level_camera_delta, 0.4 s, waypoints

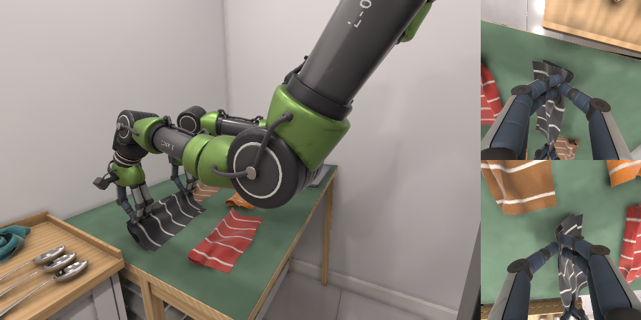R -192 269 691, 4 100 -2, 87 -5 -49, 1, tips 0 -11 146, 12 7 147, -12 7 147. L -281 270 521, 4 100 -3, -92 5 39, 0, tips 0 5 144, 12 -7 147, -12 -10 145. Base. Camera 1127, -1 25 97, 100 4 0

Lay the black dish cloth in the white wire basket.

R511451504500500499499t500520490i500484493m500484492 L512451502500500500500t500485492i500514494m500509497 B500499500
